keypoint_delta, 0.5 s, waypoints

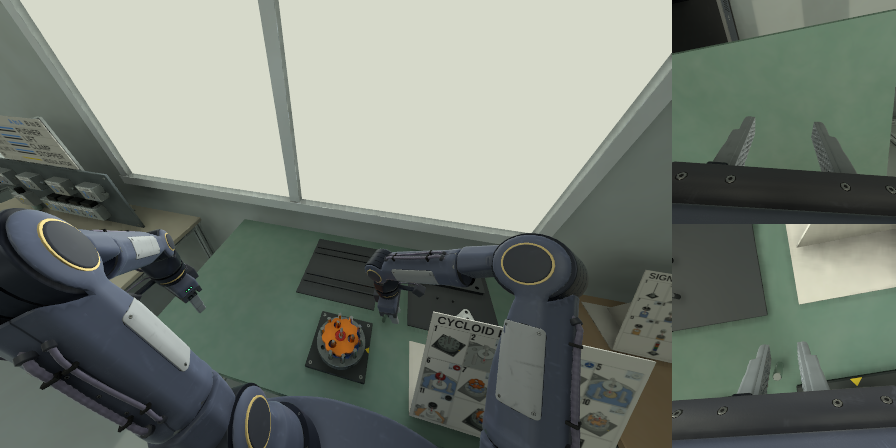R 188 674 349, 31 94 -11, -33 0 -94, 28. L -405 580 337, 0 100 0, -87 0 49, 60. Base. Camera 762, 0 65 76, 100 0 0

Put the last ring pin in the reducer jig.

R514497508417512529436512524 L500500500500500500500500500 B500500500
